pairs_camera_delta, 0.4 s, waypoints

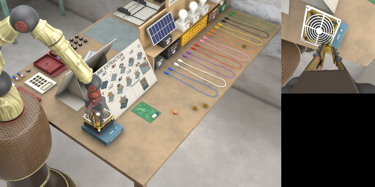R -220 150 1822, 0 71 70, 96 19 -19, 22. Base. Camera 2323, 0 -71 -70

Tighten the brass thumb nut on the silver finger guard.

position x=+0 y=-1 z=+1 rotation rx=+0.1 ry=+37.4 rz=+36.4 grip=-12 | base forward=+0 left=+0 turn_left=+0.0
